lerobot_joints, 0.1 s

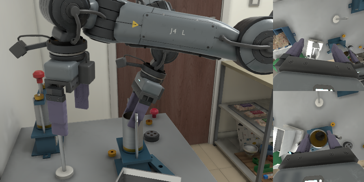R joints 73 14 -108 95 -63 -43 -14, 469 -26 173, 43 0 -90, 0 -100 0, 56. L joints 39 -7 -17 67 40 -106 135, 618 120 268, 4 -9 -99, -40 -91 7, 94. Torso joints 558. Camera 588 614 496, -19 -92 -35, -98 21 -1
{"right_j1.pos": 72.7, "right_j2.pos": 14.1, "right_j3.pos": -108.0, "right_j4.pos": 94.6, "right_j5.pos": -62.8, "right_j6.pos": -43.1, "right_j7.pos": -13.7, "right_grip.pos": 60, "left_j1.pos": 38.8, "left_j2.pos": -6.7, "left_j3.pos": -16.8, "left_j4.pos": 66.8, "left_j5.pos": 39.9, "left_j6.pos": -105.5, "left_j7.pos": 135.5, "left_grip.pos": 100, "t1.pos": 558.1}

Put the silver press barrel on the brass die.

{"right_j1.pos": 72.7, "right_j2.pos": 14.2, "right_j3.pos": -108.1, "right_j4.pos": 94.6, "right_j5.pos": -62.5, "right_j6.pos": -43.2, "right_j7.pos": -13.8, "right_grip.pos": 76, "left_j1.pos": 38.8, "left_j2.pos": -6.6, "left_j3.pos": -16.8, "left_j4.pos": 66.9, "left_j5.pos": 39.9, "left_j6.pos": -105.6, "left_j7.pos": 135.5, "left_grip.pos": 100, "t1.pos": 558.0}
